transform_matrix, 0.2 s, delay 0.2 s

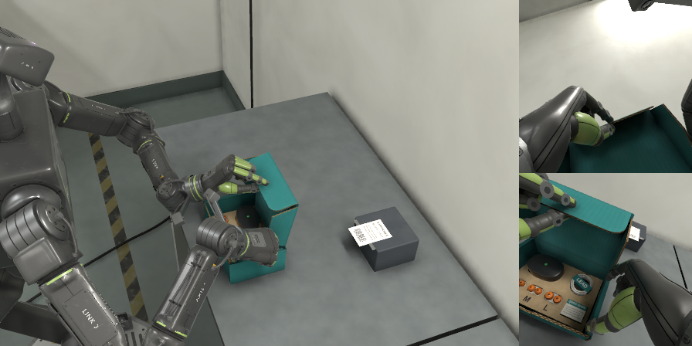R 467 -201 85, -1 35 -94, 100 2 0, 54, tips 17 0 125, 16 93 125, 6 44 72, -10 40 65, -21 40 58. L 521 -92 188, 90 -38 -22, -24 -1 -97, 0, tips 16 -39 124, 20 -54 127, 6 -45 63, -10 -43 56, -22 -42 51. Base. Camera 194 -1085 1165, 23 71 -67, 95 -31 0
right matrix: -0.017 1.000 -0.010 0.467 0.938 0.020 0.346 -0.201 0.346 -0.004 -0.938 0.085; gripper: 0.054; thumb: 0.017 0.000 0.125; index: 0.016 0.093 0.125; middle: 0.006 0.044 0.072; ring: -0.010 0.040 0.065; little: -0.021 0.040 0.058
left matrix: -0.371 -0.238 0.898 0.521 -0.923 -0.010 -0.384 -0.092 0.100 -0.971 -0.216 0.188; gripper: 0.000; thumb: 0.016 -0.039 0.124; index: 0.020 -0.054 0.127; middle: 0.006 -0.045 0.063; ring: -0.010 -0.043 0.056; little: -0.022 -0.042 0.051
base: 0.000 0.000 0.000

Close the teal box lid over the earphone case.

right matrix: -0.014 1.000 -0.028 0.466 0.939 0.022 0.343 -0.202 0.343 -0.022 -0.939 0.077; gripper: 0.056; thumb: 0.015 -0.001 0.125; index: 0.015 0.095 0.125
left matrix: -0.328 -0.505 0.798 0.502 -0.922 -0.012 -0.386 -0.093 0.205 -0.863 -0.462 0.215; gripper: 0.015; thumb: 0.015 -0.023 0.124; index: 0.018 -0.071 0.125; middle: 0.006 -0.044 0.067; ring: -0.010 -0.042 0.058; little: -0.022 -0.040 0.053
